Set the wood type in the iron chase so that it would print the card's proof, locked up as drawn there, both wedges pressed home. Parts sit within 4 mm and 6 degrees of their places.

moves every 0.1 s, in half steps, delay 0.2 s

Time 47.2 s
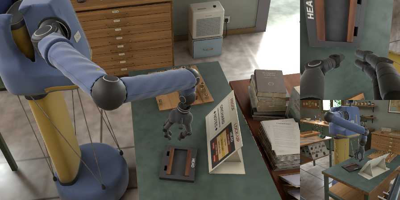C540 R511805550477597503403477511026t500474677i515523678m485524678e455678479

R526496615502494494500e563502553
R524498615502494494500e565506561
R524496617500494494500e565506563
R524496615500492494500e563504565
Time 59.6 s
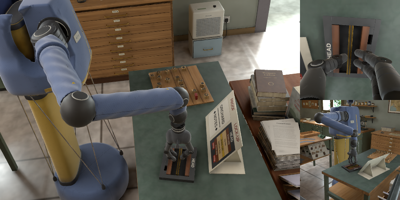C540 R512804515500600500401500517016t500482675i515521679m485520678e426681461

R494480546
R495494528t500498501
hold
R498496504
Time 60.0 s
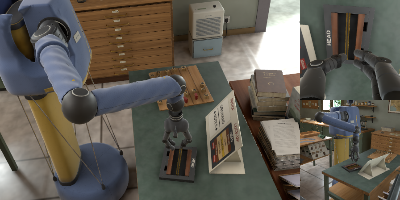C540 R511801523500600499401500517017t500480676i515520678m485520678e429679463

hold
hold
Rt500496502i500504502m500504502
Rt500480506i500521506m500520506
Rt500459507i500546506m500545506
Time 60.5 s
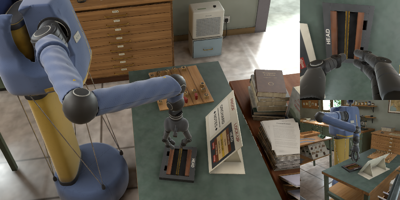C540 R511801523500600500401500517018t500479677i515520678m485520678e429679463

Rt500442501i500553502m500554501
Rt500448494i500551494m500551494
Rt500468493i500532493m500532493
Rt500485495
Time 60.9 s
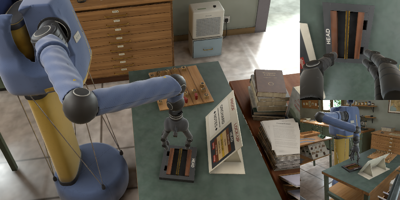C540 R511801523500600500401500517128t500422682i515574683m485574683e429679463

Rm500506498
hold
R498496508500502500500t500508500i500492500m500492500
R497496520t500512500i500489500m500488500
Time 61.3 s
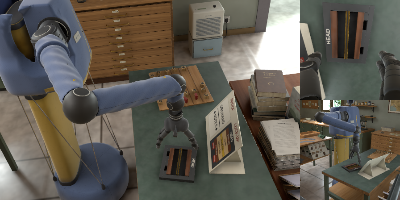C540 R511801523500600500401500517152t500408677i515590678m485590678e429679463

R494496542500504500500i500489500m500489500
R491496568500508500500t500509499i500490499m500490499e529494513
R487496591500510500500t500507499i500490499m500489499e547490524
R487496609500512500500t500507500i500490500m500489500e560492533
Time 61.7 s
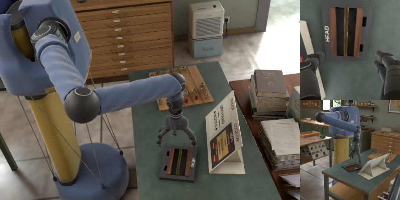C540 R510801531500600500402500521133t500421677i515577679m485576678e433679465

R486496619500512500500t500506500i500489500m500488500e568496539
R484498619502512500500t500507500i500488500m500487500e568498541
R484498619502512500500t500508500i500489500m500488500e572498548
R486496619502514500500t500508500i500488500m500488500e574498552
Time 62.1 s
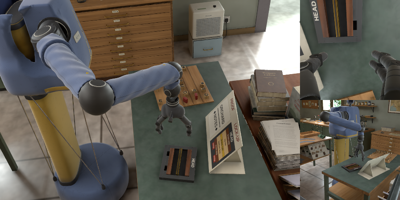C540 R508801552500600499404501528114t500428677i515565678m485564678e448677474

R484498621500514500500t500508500i500488500m500488498e581502564
R484496619500512500500t500509500i500488498m500488494e577500564
R484498621502512500500t500509500i500488492m500488489e577502572
R486496617502512500500t500510500i500488486m500487484e572504574
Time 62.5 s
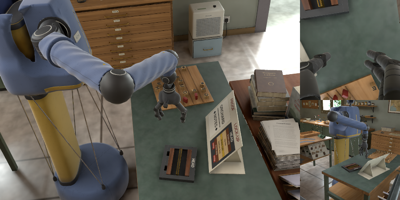C540 R505801577501600499407501538089t500438677i515551678m485549677e465676488

R486496619502514500500t500509500i500488485m500488488e574506582
R484498619502514500500t500511494i500489489m500489493e572506588
R486498619502512500500t500512489i500490495m500490498e568506589
R484498617500512500500t500512484i500491498m500494499e564510591
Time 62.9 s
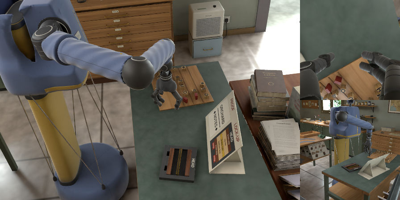C540 R502801602500600500412501547062t500449677i515535663m485532661e482675507

R484496617500512500500t500513487i500494500m500495500e561510599
R484496621502512500500t500510492i500495500m500497500e555510599
R486496619502512500500t500507497e551510605
R486498617502514500500t500505499e545512606
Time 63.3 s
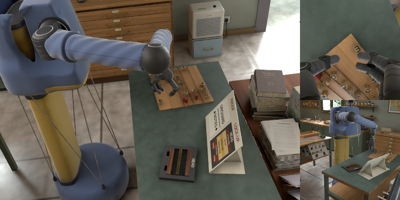C540 R498801627500600499416501555036t500466660i515525660m485525660e496676530

R486498619500514500500t500505500e543512610
R484500619500512500500t500503500e537516612
R484496617502512500500t500504499i500498499m500498499e527512609
R484500615502512500500t500503500i500499500m500499500e520482615
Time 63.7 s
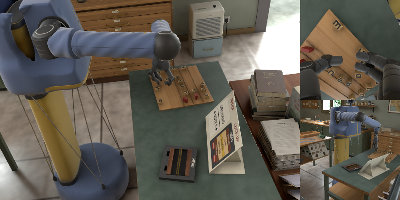C540 R495801655500600499423500564027t500473659i515523660m485523660e505678555

R486504615502512500500t500502499i500498499m500498499e516474623
R488512616502512498500t500500501i500499500m500499500e514500613
R487530603502512498500t500500501i500501500m500501500e511530597
R488540584502510500500
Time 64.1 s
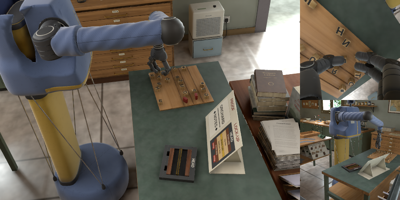C540 R492802677500600500428500570023t500476658i515522660m485521660e509676582

R493538558500506500500t500501500
R494528532
R497512514502502498500
R496504504
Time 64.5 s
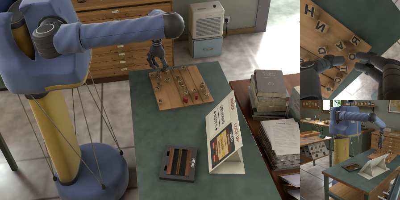C540 R490810693499600499433500574024t500476659i515523660m485522660e510682596

hold
hold
hold
hold
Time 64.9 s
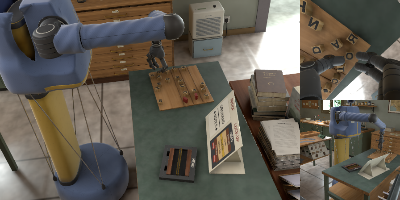C540 R490811693500600500433500574024t500476659i515523660m485523660e510683595

hold
hold
R498500500
hold
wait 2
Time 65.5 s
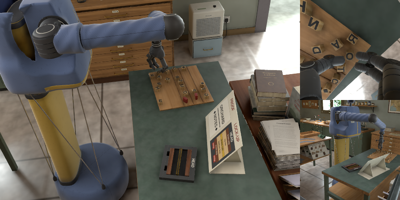C540 R490811693500600500433500574024t500476659i515523660m485523660e510684595

R498504502500504500500
R500512502500506500500
R500516502500506500500
R498516502
R498512502
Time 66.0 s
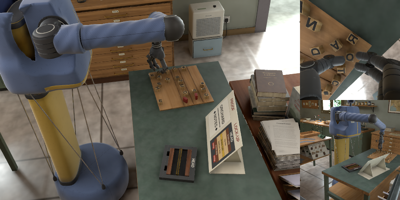C540 R490813693500600500436499577024t500476659i515523660m485523660e510686595

R498506502
hold
hold
hold
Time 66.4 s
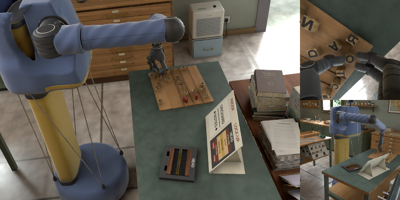C540 R490815693500600500436499577024t500476659i515523660m485523660e510687595

Rt500505500i500495500m500496500
hold
Rt500505500m500496500
Rt500503500i500495500m500495500
Rt500499499i500499500m500499500
Rt500501498i500498499m500498499
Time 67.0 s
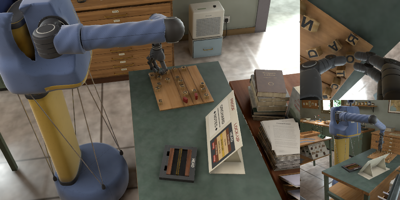C540 R490815693500600500436499577016t500480659i515519661m485519660e510687595

R498494502i500498498
R498482502t500504498i500497499m500498499
R498466500
R498448494
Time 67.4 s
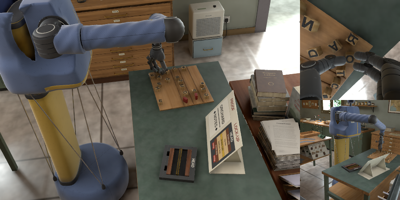C540 R490813693500600501436499577016t500479658i515518660m485518660e510686595

R501446478500502500500
R504460454500506500500e496468450
R508478426498510500500
R509490402498512500500
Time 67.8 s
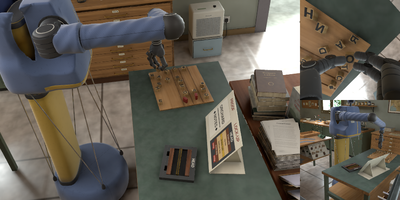C540 R491804688500600501437500578016t500479658i515518660m485519660e510679588

R512494384500514502500
R512498378500516502500e480498373
R512498378500516500500e474494379
R512498382498516500500e470496382
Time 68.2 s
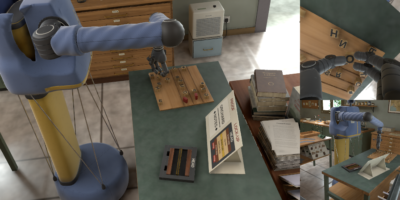C540 R494803661500600501447499585016t500479658i515518660m485519660e507678564

R512498382498516500500e464498382
R512500382498514500500e456500376
R512498380500514500500e448498379
R512500378498516502500e444500381
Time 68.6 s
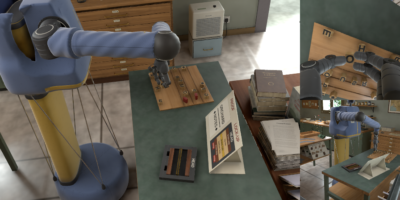C540 R497803639500600501455500590016t500479658i515518660m485519660e500676539

R512494378498516500500e438498385
R512498380498516500500e432502384
R512498380498516500500e427502390
R512498382498514500500e425502400
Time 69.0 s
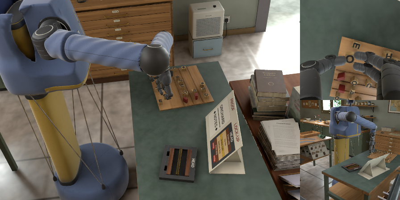C540 R501803612500600501466499594016t500479658i515518660m485519660e487676513

R512498378498514500500e417502398
R512498378500516500500e414504408
R514496381498516500500e416504414
R512498380498516500500e414508420
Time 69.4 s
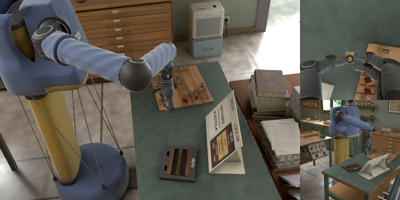C540 R505803583500600501478499598016t500479658i515518660m485519660e470676492

R512498380498516500500e414508426
R512498382498516500500e417508436
R512494382498514500500e419508442
R512496380498514500500e422510448
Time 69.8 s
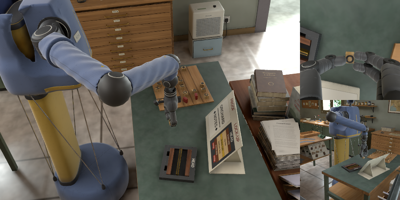C540 R508803557500600501490499599016t500479658i515518661m485519660e452677476

R512498380498516500500t500503499i500497498e424510452
R512498378498516498500e426510458
R512496380498516498500e436512467
R512496380498516500500e439512469
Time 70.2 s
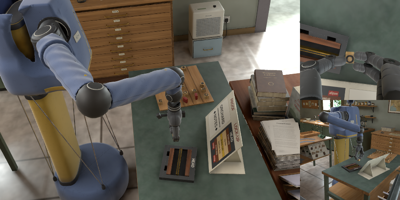C540 R511803531500600501501499600016t500479659i515518660m485518660e435679466

R512498382498514500500e451512478
R512500384498514500500e455508480
R511504394498514500500
R510514414498512498500
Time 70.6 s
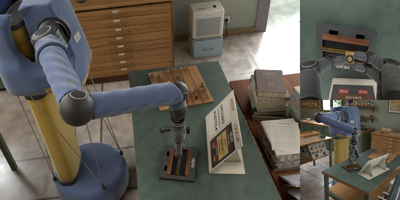C540 R514804505500600501512499599016t500479659i515518660m485518660e423681460

R505520442496508498500
R503516472
R500510492498502500500
hold
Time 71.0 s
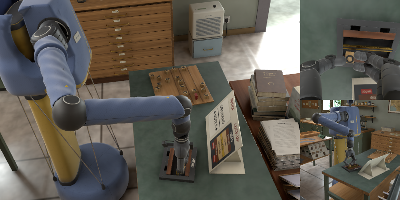C540 R516808494500600500517500599016t500479659i515518660m485518660e420683459

hold
hold
hold
hold
R498494502
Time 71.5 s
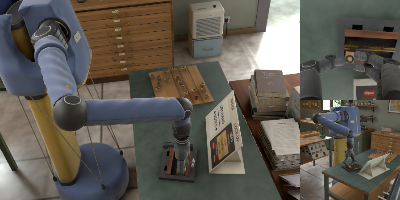C540 R516809494500600500517500599016t500479659i515518660m485518660e420683459

hold
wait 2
R500504502
R500510502500498500500
R498512502
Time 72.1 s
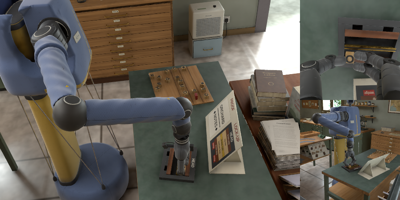C540 R516808494500600500517500599016t500479659i515518660m485518660e421684459

R498506502
R494502504
R490500504
R492500502
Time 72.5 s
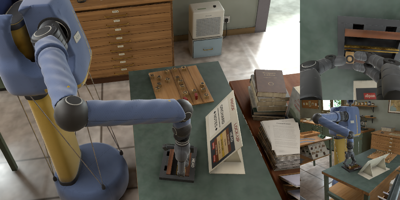C540 R516811494500600500516500599016t500479659i515518660m485518660e421684459

R496502500
R498506498
R498508498
R500508496
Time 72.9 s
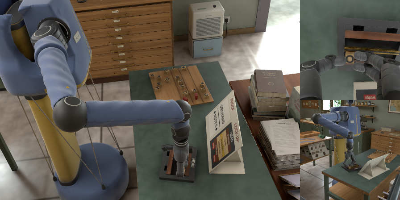C540 R515812494500600500516500599016t500479659i515518660m485518660e420685459

R500506496
R498506500
R498504502
hold
